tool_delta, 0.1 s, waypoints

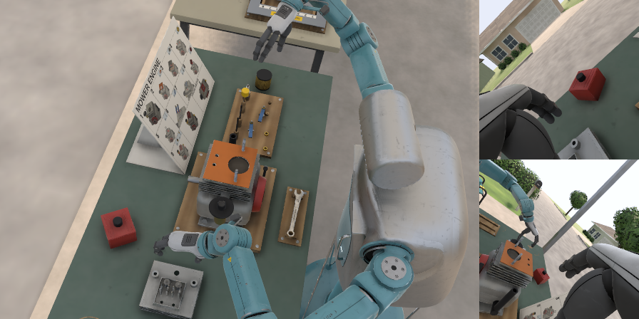R 179 1042 1134, -20 94 -28, -56 -34 -75, 96, tips 15 -12 123, 21 106 124, 4 106 125. L -44 1270 607, -13 99 5, 97 14 -20, 82, tips 15 2 124, 21 -95 125, 4 -95 125. Base. Camera 2169, 7 81 58, 100 -9 0

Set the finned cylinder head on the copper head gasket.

R500500500t500500500 L480500514494499499499t500500500i500500500m500499500 B500500500
